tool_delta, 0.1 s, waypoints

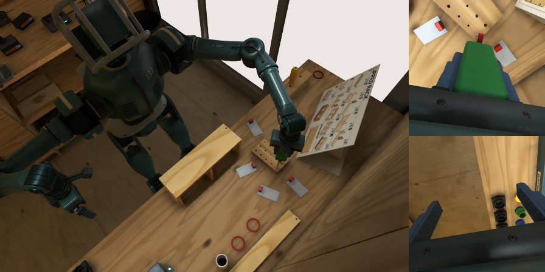R -449 802 229, 0 100 0, 69 0 -73, 110. L 226 956 446, 1 100 -1, 96 -1 -28, 42. Base. Camera 1147, -7 87 49, 100 8 0

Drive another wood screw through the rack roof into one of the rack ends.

R501499500501501500500 L501501505500501500490 B500500500
